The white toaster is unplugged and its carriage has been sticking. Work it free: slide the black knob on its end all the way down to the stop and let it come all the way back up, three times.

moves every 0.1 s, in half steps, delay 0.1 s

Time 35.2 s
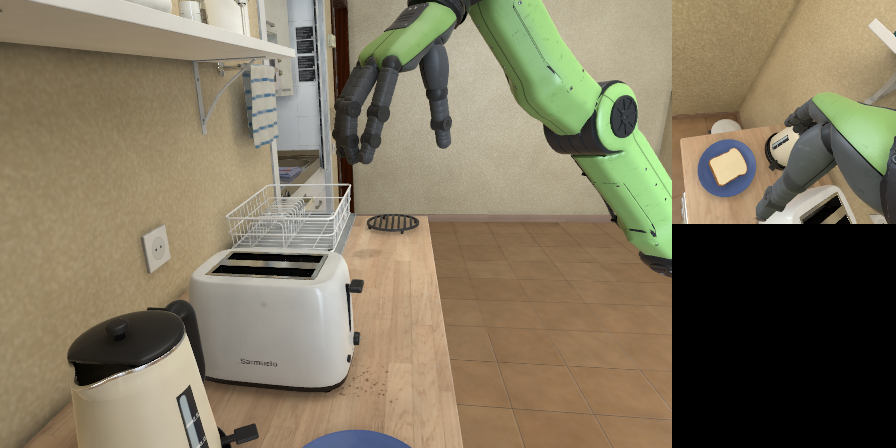C518 R517516360500600500419500441096t515488623i521606624m504606625r487607622e585516397

hold
Rt507504501i500503499m500501500
Rt537527501i501509496m500509499r500504499
Rt558557487i503525486m500522495r499513495
Rt551582467i505531479m500539482r497528485
Rt512589453i505530475m500536479r495531480
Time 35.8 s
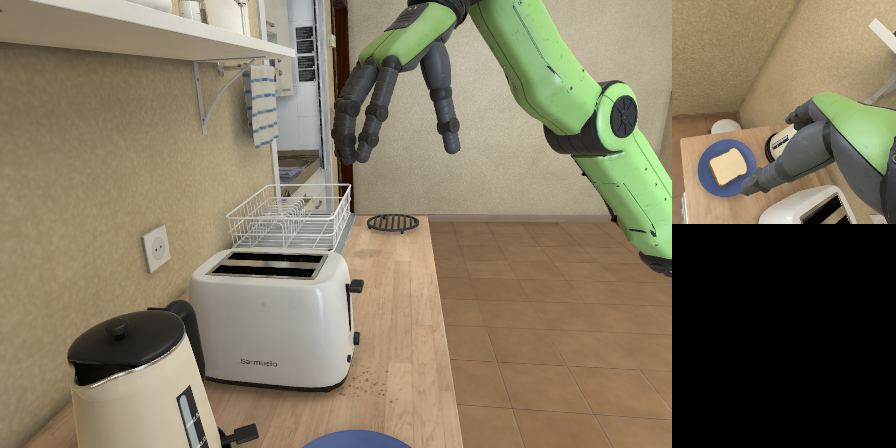C518 R517516360500600500419500441083t563524620i523621617m504622623r487615619e585516397

Rt487563463i503515485
Rt479532481i501504496m501508493r498509492
Rt486510496i499498502m501499501
Rt495495506i493476518m500478515r501488509
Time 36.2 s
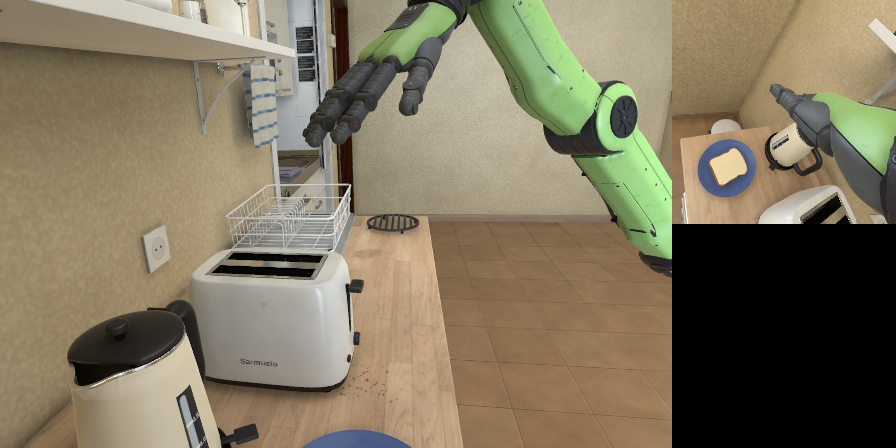C518 R517516360500600500419500441031t561600576i526640601m504652604r483642601e585516397

Rt493479512i490442527m499425517r503448520
Rt484465511i492420520m501399482r506409497
Rt471456501i498435507m502420455r506414459
Rt473464494i500464498m503465454r504451450
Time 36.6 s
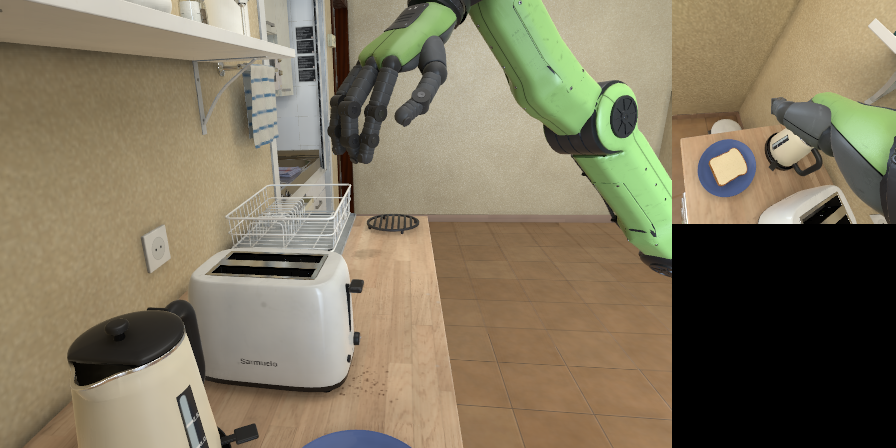C518 R517516360500600500419500441000t551583588i516588628m504579621r486589620e585516397

Rt481477493i501488498
Rt490488497i500498499r501499491
Rt495497496i500497499r500500495
R500494500t497497498i500495499r500500496
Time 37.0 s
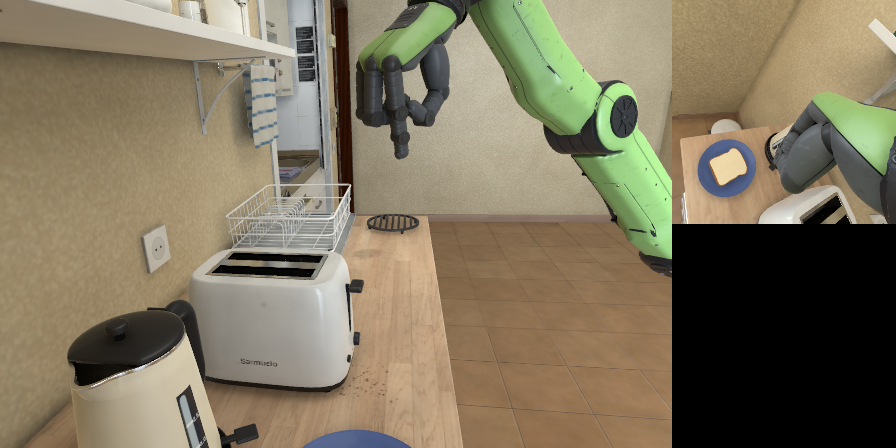C518 R517516360500600500419500441000t524547582i517553626m506544575r490540570e585516397

R500480500e500480500
R500462500e500464500
R501450499e500452500
R501450499e500450500
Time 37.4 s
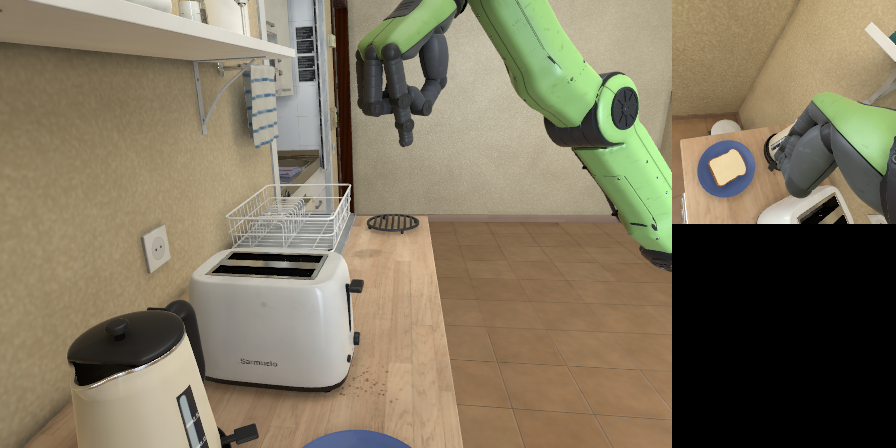C518 R517511360500600500419500441000t521544580i517547624m506544575r490540566e585509397

R499458499e500458500
R499474499e500472500
hold
hold
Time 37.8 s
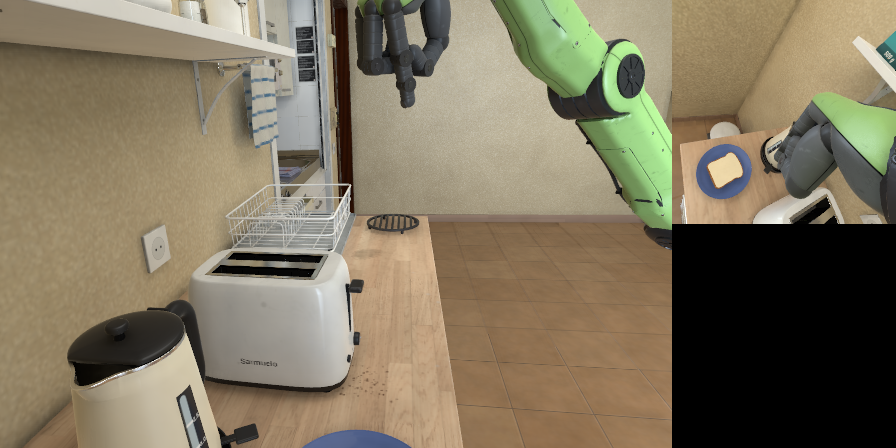C518 R517503360500600500419500441000t521544580i517546624m506544575r490540566e585503397

hold
hold
R493502504499502501500
R483508509500506503500
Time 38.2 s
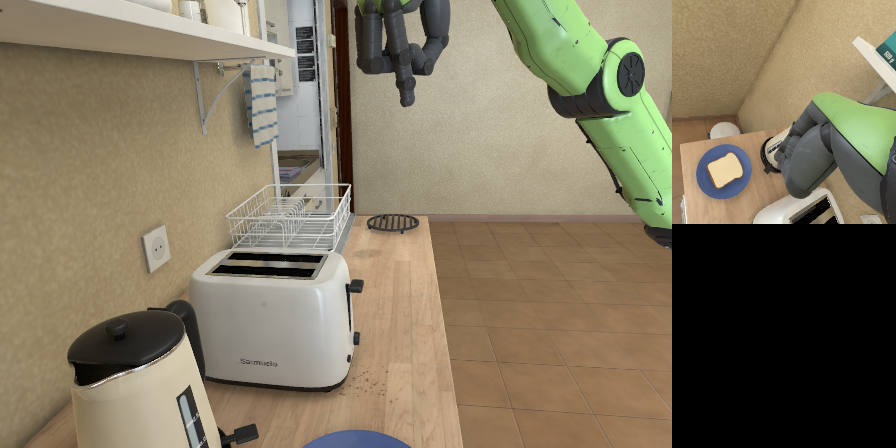C518 R516503360500600500419500441000t521544580i517546624m506544575r490540566e584503397

R473518513497508506500
R466526518497512509500
R468530522496512510500
R474532524497512511500
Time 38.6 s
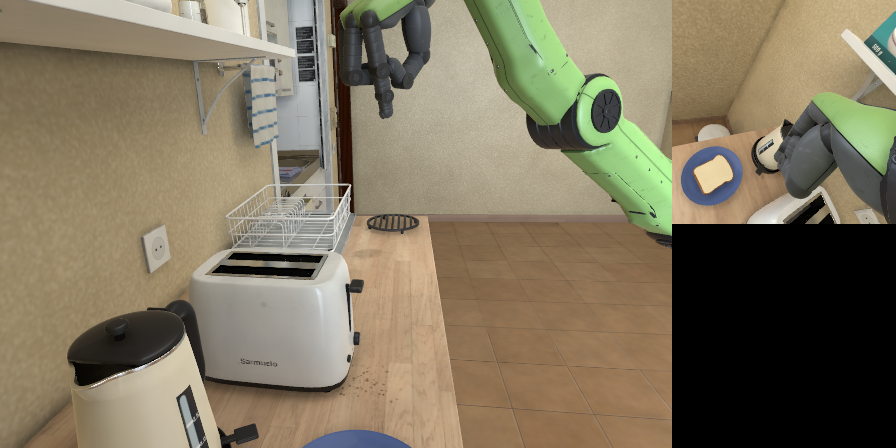C518 R510508364494600498415494448000t521544580i517546624m506544575r490540566e575517394

R478534526496514513500
R482540527496516516500
R483544529496516516500
R485546530497516517500
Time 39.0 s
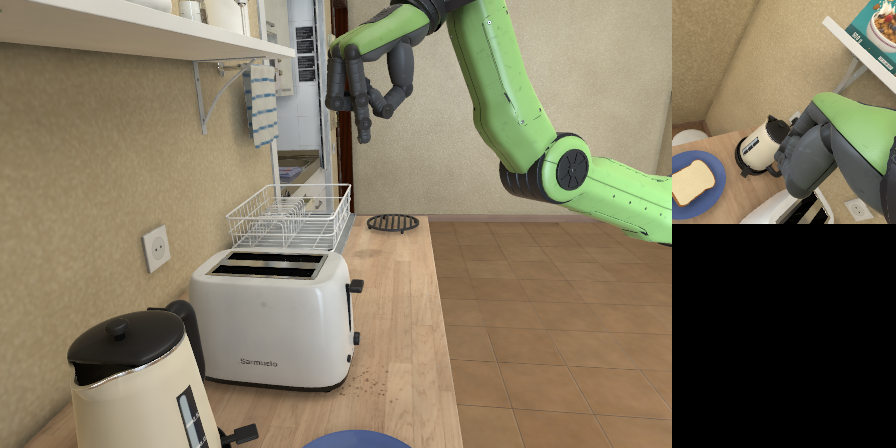C518 R505516369483598496411483457000t521544580i517546624m506544575r490540566e567535393

R489548534496516521500
R493552535496518521500
R495558537495518523500
R496562541495520526500
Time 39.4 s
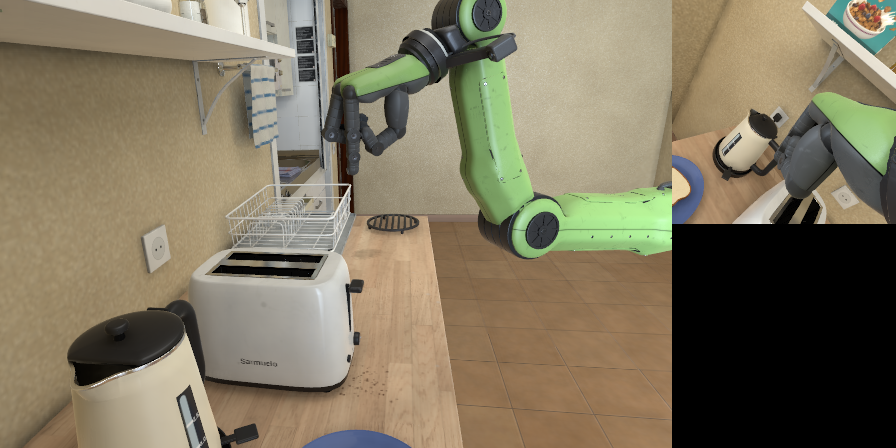C518 R503525375470595496410470468000t521544580i517546624m506544575r490540566e564550396

R499568544496520527500
R504568548495520526500
R506570551493520527500
R508572552495520528500
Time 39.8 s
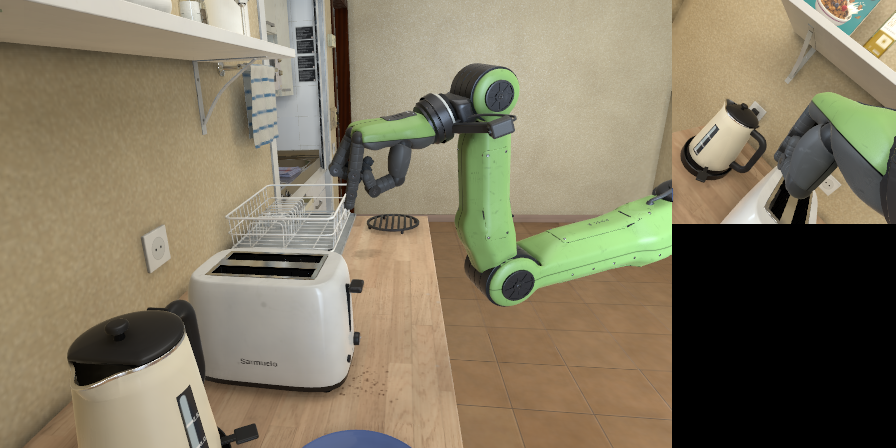C518 R503540386449586498415449484000t521544580i517546624m506544575r490540566e563579408

R509576556495520528500
R512576559493518527500
R515572559495514526500
R515566556495510523500
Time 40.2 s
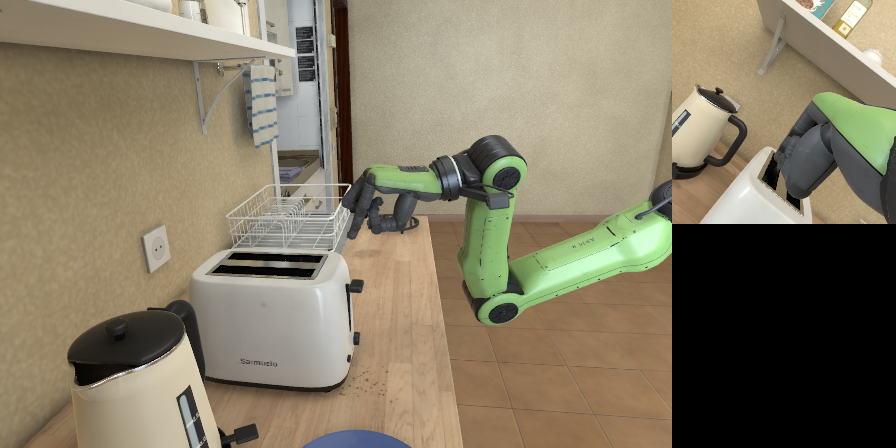C518 R504555398433574502426433496000t521544580i517546624m506544575r490540566e570599432

R513554546497506517500
R512542537499504513500
R507530524
R504520515500502503500
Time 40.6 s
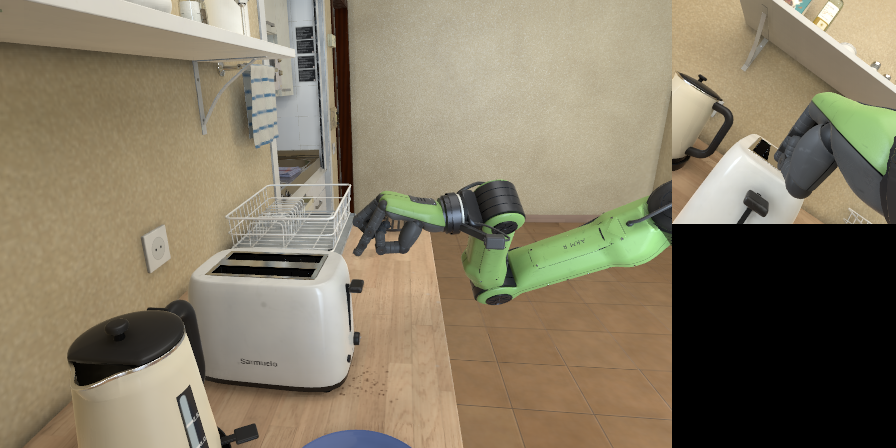C518 R506563406426567504433426500000t521544580i517546624m506544575r490540566e577601452

R503510506
R501504501500500500500
hold
hold
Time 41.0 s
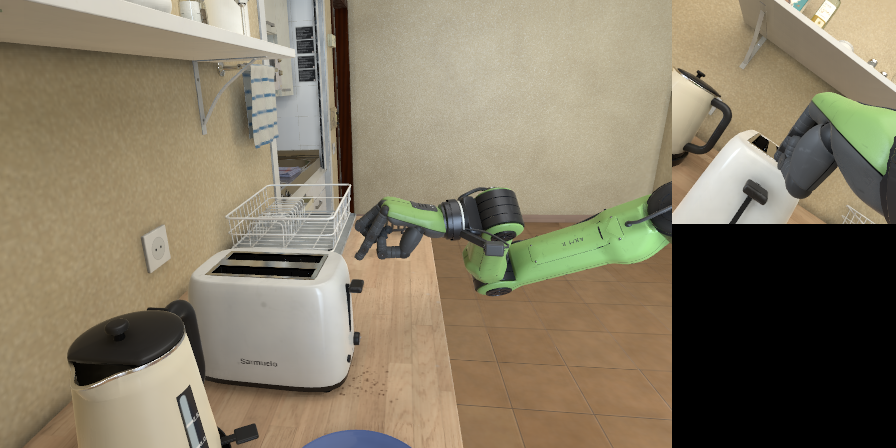C518 R507565407425566504433425500000t521544580i517546624m506544575r490540566e580599458

R499522501501496501500
R499546501504492501500
R499556501508490500500
R500552500511488500500
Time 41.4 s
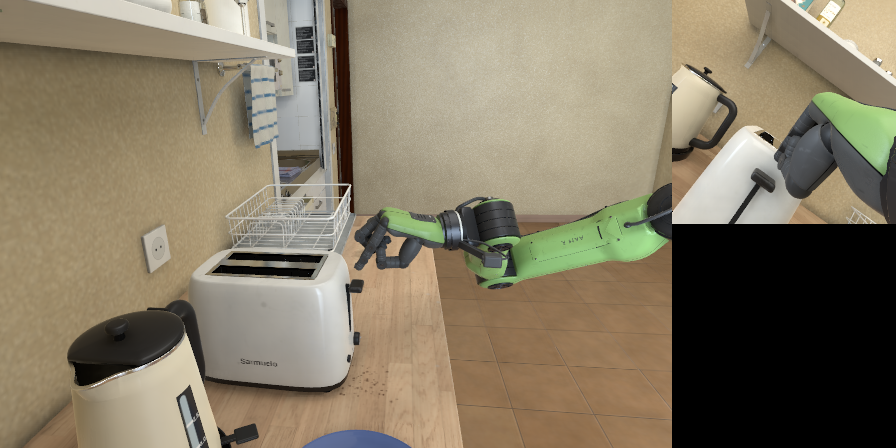C518 R506572408425566503434425495000t521544580i517546624m506544575r490540566e584598466

R500560497518484498500
R500568497524482495500
R499562499524486495500
R497548497521490495500
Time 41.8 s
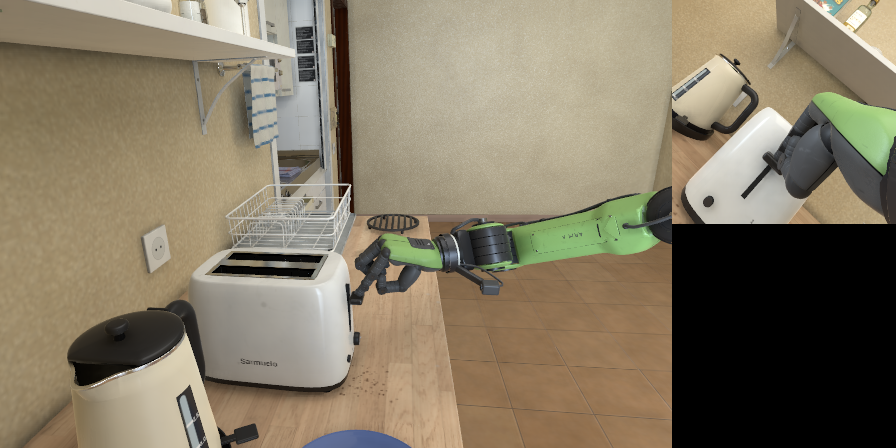C518 R506584408426567504434428477000t521544580i517547624m506544575r490540566e589593475

R499542496521492495500i500502501
R500542497521492495500
R499544499523492497500
R499544499521492495500
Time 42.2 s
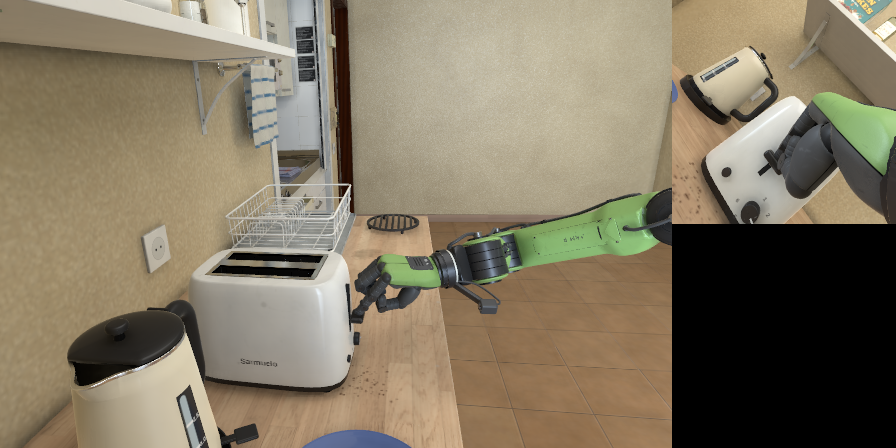C518 R506592407427567511434434463000t521544580i517549625m506544575r490540566e591596475

R499532499514494497500i500499500
hold
hold
R494506500i500497499
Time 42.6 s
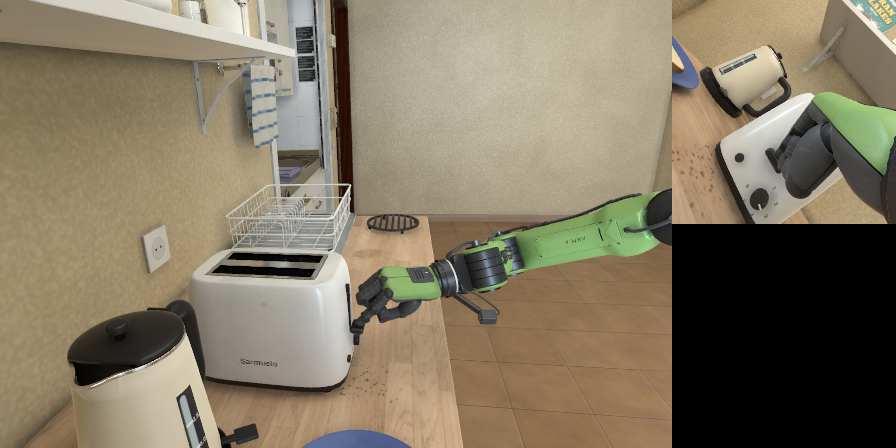C518 R507595407427567513435437457000t521544580i517551625m506544575r490540566e592597475

R494502500497500500500i500496499
R496486501489504500500
R496466501482508502500i501496499
R499456501477510503500
R500456503477510503500i500497499
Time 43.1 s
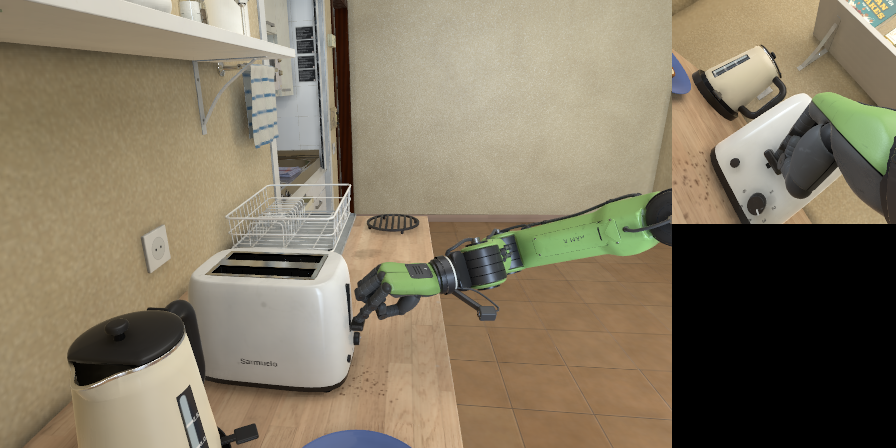C518 R506591407427567509434433464000t521544580i517548625m506544575r490540566e590595475

R500458503477508503500
R499458501477510503500
R500448500476512505500
R500440500476514505500
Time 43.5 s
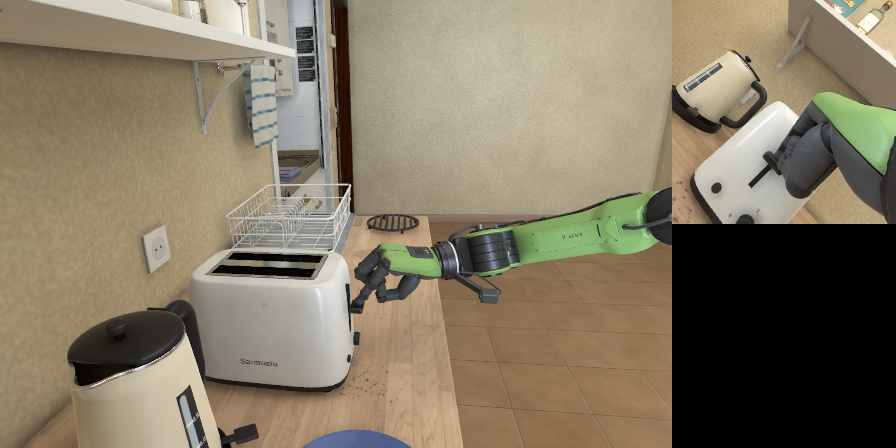C518 R506584407426567504434428477000t521544580i517547624m506544575r490540566e589594475

R500444500480514503500
R500458500487512502500
R501474501
R501488501i500501500
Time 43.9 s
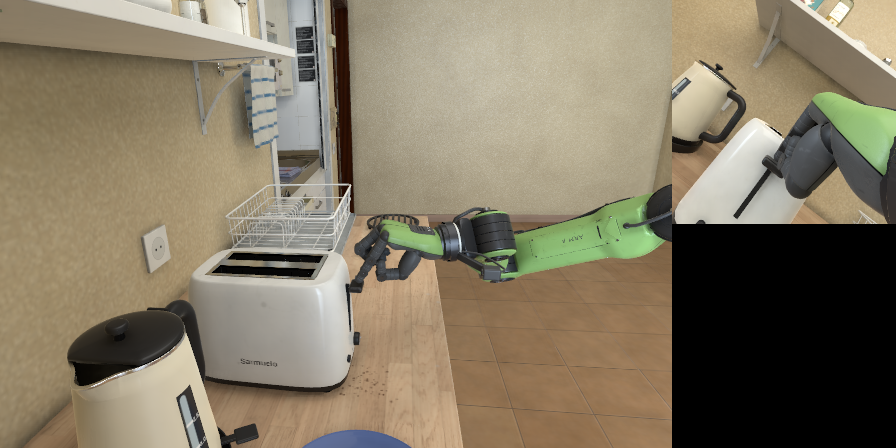C518 R506573407425566502434425494000t521544580i517546624m506544575r490540566e584598467

Ri500502501
R500498500500500500500
Ri500502501
R500502500
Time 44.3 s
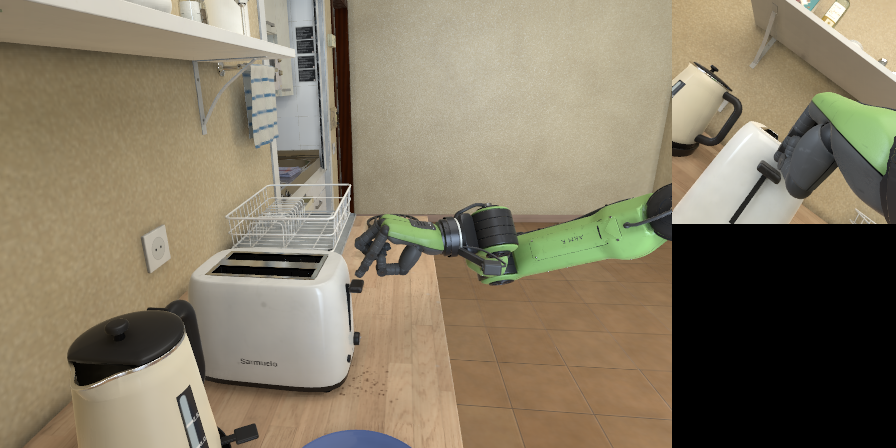C518 R506572407425566502434425494000t521544580i518546624m506544575r490540566e584598466

R500514500503496500500
R500528500508492500500
R500548500516488498500
R500562500523484497500
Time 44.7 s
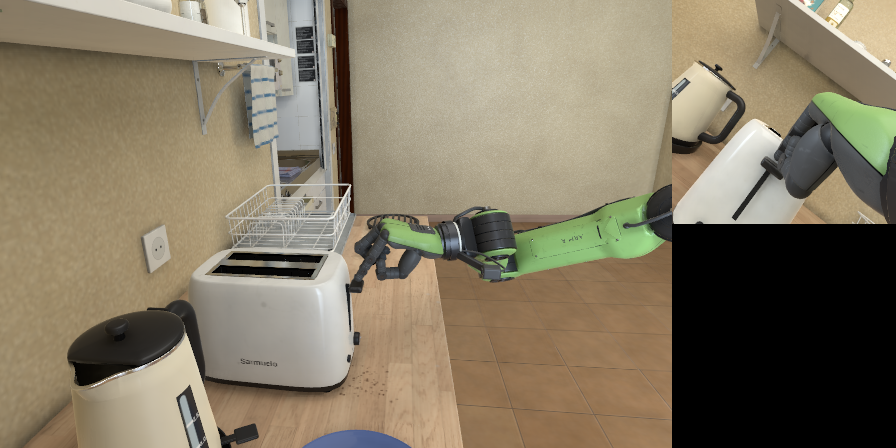C518 R506575407425566502434425491000t521544580i518547624m506544575r490540566e586596469

R499560499524486495500i499500500
R499548499523490497500
R500542497521492495500
R499540499520492497500
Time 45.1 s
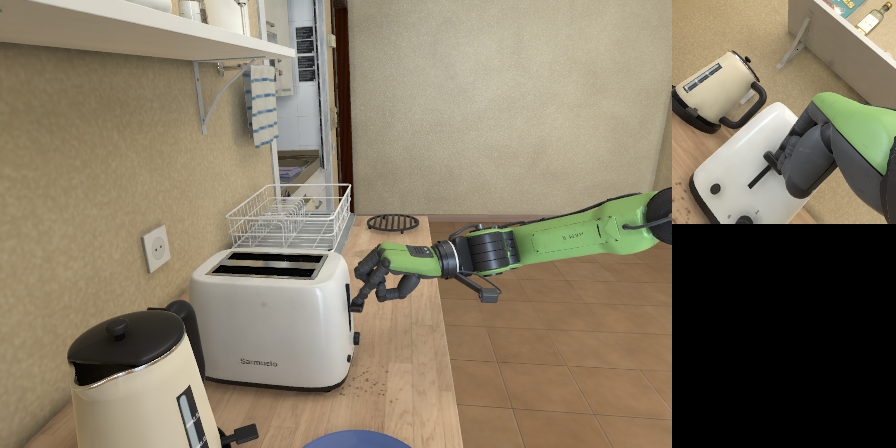C518 R506587407426567507434430471000t521544580i517549625m506544575r490540566e590594475

R499544499521492495500
R499544499521492495500
R499534499514494497500i500498499
R497514500
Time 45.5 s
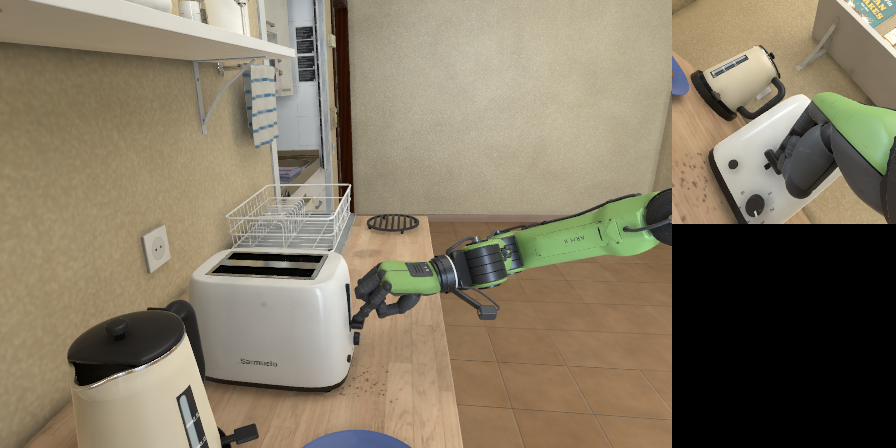C518 R506595407427567512435437458000t521544580i517549625m506544575r490540566e592597475

R499486501492504500500i500497499
R497466503482508502500
R499456501477510503500
R500458503477510503500i500497499
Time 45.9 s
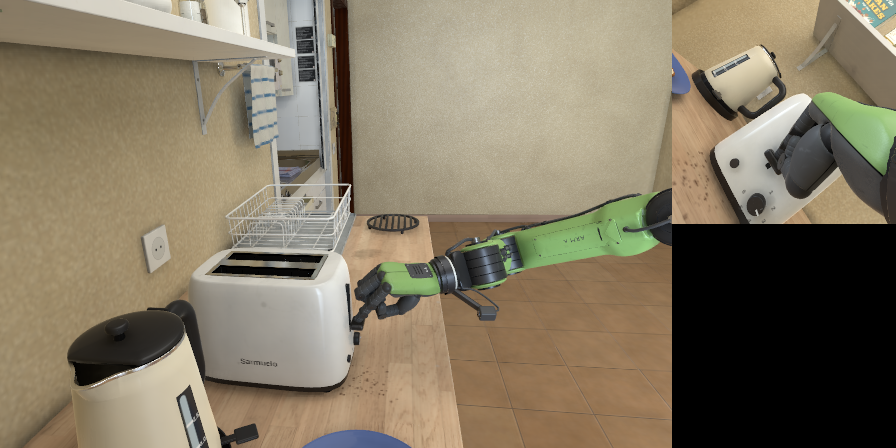C518 R506592407427567510434434463000t521544580i517549625m506544575r490540566e591596475

R500458503477508503500i500497499
R499458501477508503500i501496499
R500448500476512505500
R500442500475516503500
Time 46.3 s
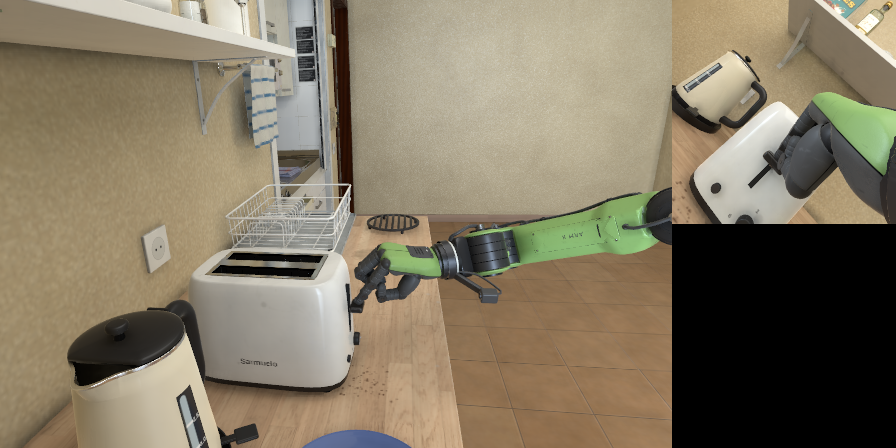C518 R506583407426567504434428479000t521544580i517548625m506544575r490540566e588594474

R500444500480514503500
R500458500487510502500i500498499
R501488501499502501500
R501518501506496500500i499502501
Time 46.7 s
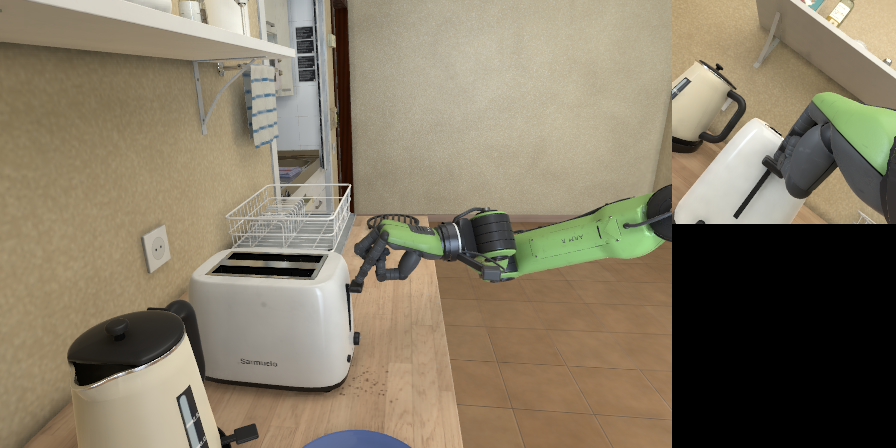C518 R506573407425566502434425494000t521544580i518545623m506544575r490540566e585597468

R500546503516488498500
R499560501523484497500
R499558499525486497500
R499546499523490497500
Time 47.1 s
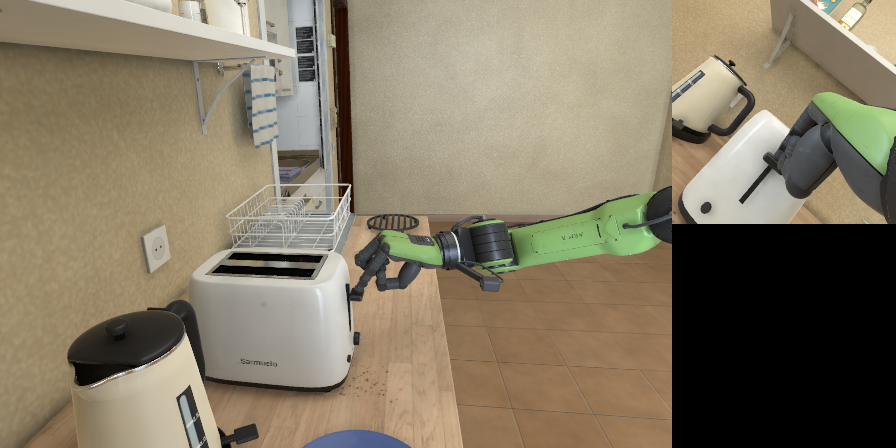C518 R506583407425567504434428479000t521544580i517548625m506544575r490540566e589594475

R500542497521492495500
R500540497521492495500
R499546499521492495500
R499546499523490497500i500499500
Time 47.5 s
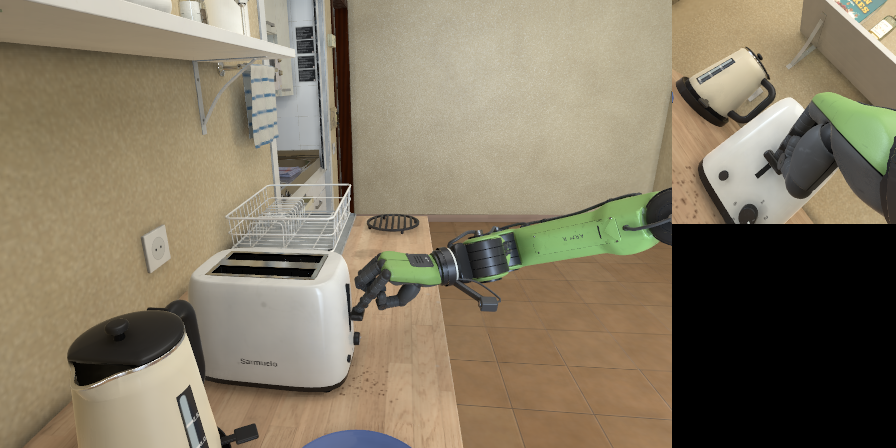C518 R506591407427567510434433465000t521544580i517549625m506544575r490540566e591596475

R499534499
R497516500507498498500
R497508500501500499500i500498499
Ri501497499
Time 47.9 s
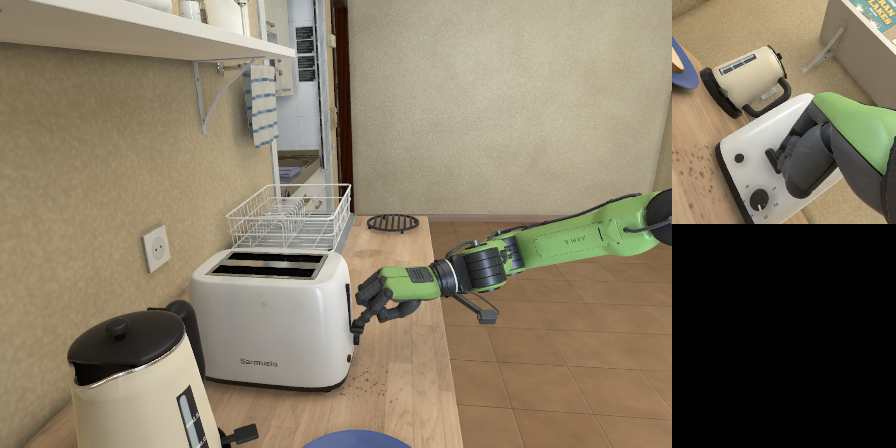C518 R507595407427567513435437456000t521544580i517550625m506544575r490540566e592597475

R496504501499502499500
R496486501489506500500
R496464501479512502500i500497499
R499440501470516505500
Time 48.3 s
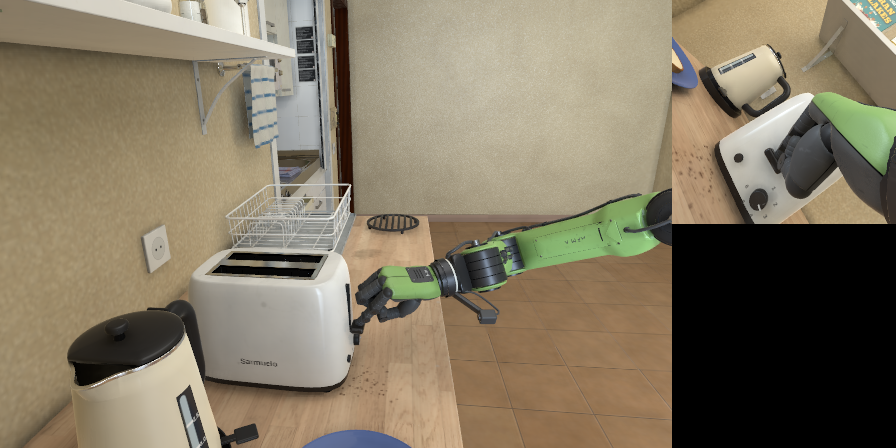C518 R506593407427567511434436461000t521544580i518548625m506544575r490540566e591597474

R501428501466516506500
R501424501466516506500
R501428501468514508500
R504432501478508509500
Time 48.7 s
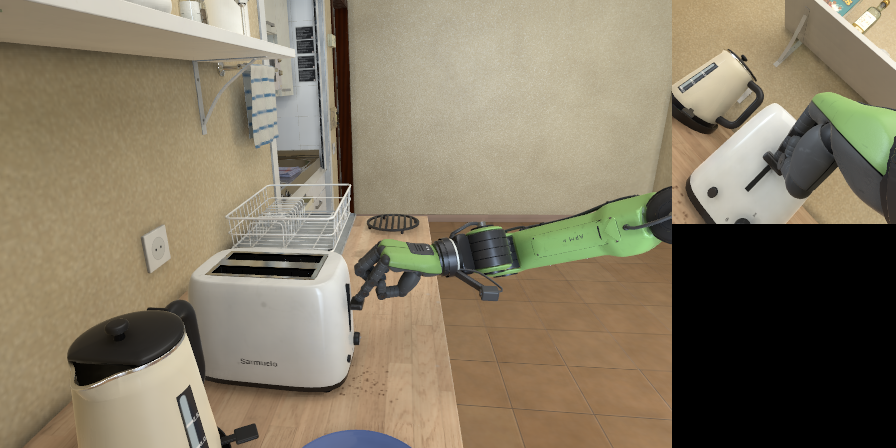C518 R506580407426567505433427483000t521544580i517547624m506544575r490540566e587597470

R507434501490502513500
R517428500497500514500
R525424497499498516500
R534422494499496518500
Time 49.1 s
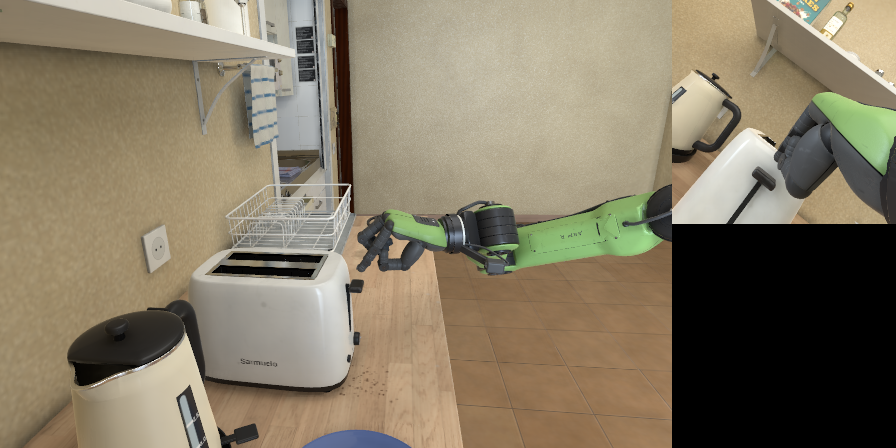C518 R509566407420560501440421491000t521544580i518546624m506544575r490540566e584592470

R538424495499496518500i500502501
R542430494500496517500
R541440492500496514500
R534458494500498511500
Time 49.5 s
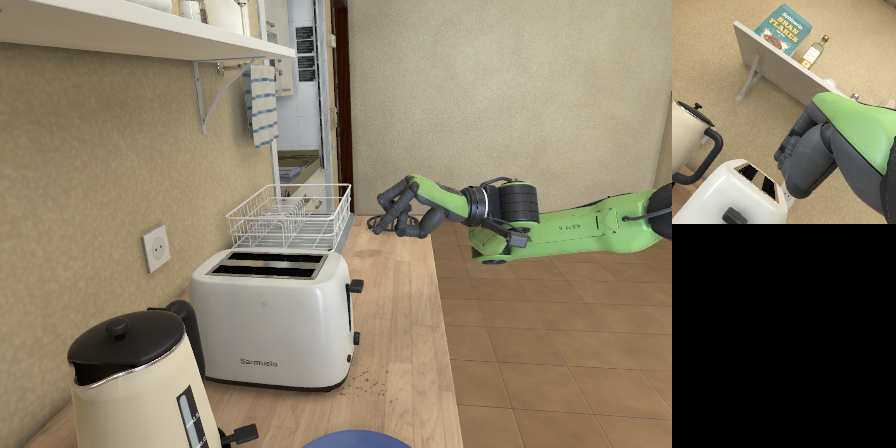C518 R515552406414551499449414489000t521544580i518547624m506544575r490540566e583587472

R523472497500498508500
R511486500
hold
hold
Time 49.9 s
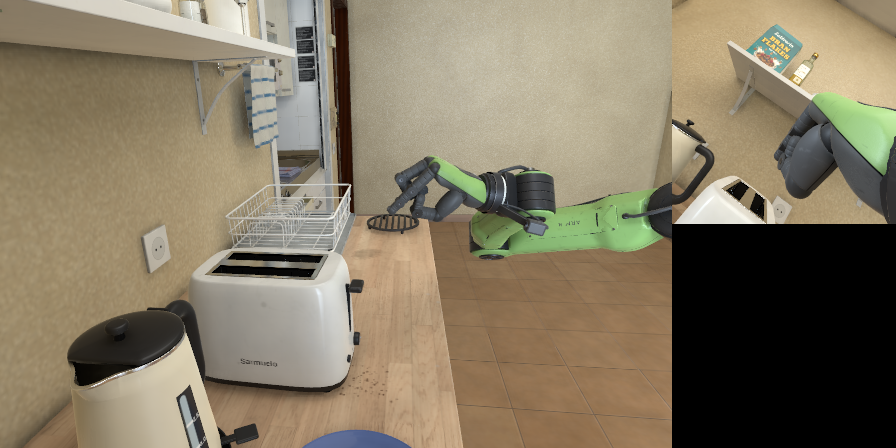C518 R520546405411546498455412489000t521544580i518548625m506544575r490540566e582585472

hold
hold
hold
hold
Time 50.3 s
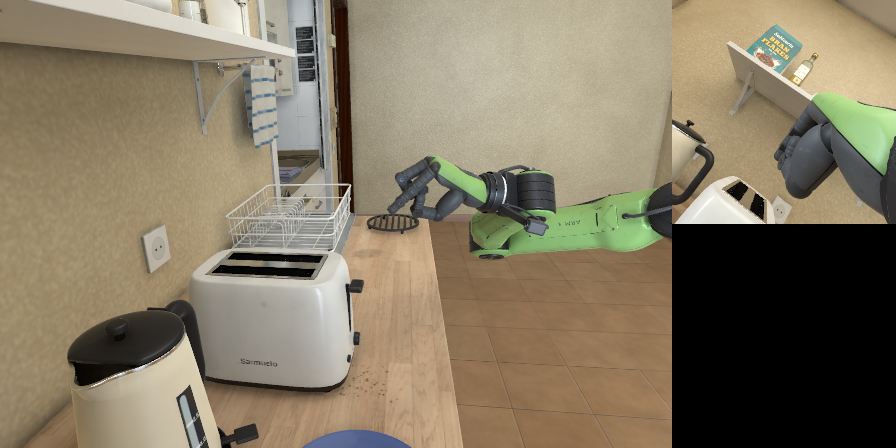C518 R520546405411546498455412489000t521544580i518548625m506544575r490540566e582585472

hold
hold
hold
hold
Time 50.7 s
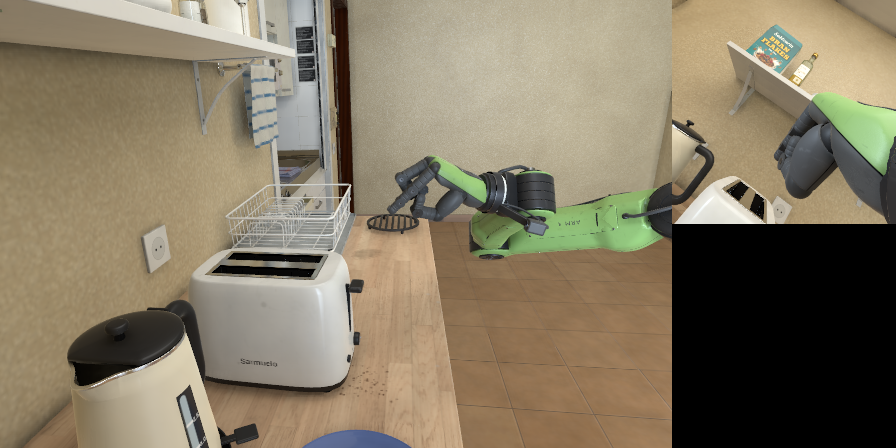C518 R520546405411546498455412489000t521544580i518548625m506544575r490540566e582585472

done
